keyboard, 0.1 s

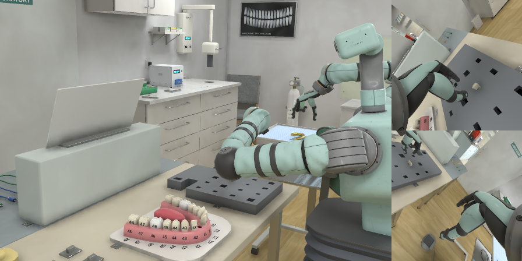R 436 310 1606, 1 100 0, -91 1 42, 48, tips 13 -2 104, 13 80 105, 5 37 62. L 138 450 1416, 0 100 -1, 83 -1 -56, 16, tips 12 -19 104, 13 -60 105, 6 -37 62. Base. Camera 556, 1 23 97, 100 -2 0

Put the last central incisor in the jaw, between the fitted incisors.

R> x1 L> d2 f8 w4 x1
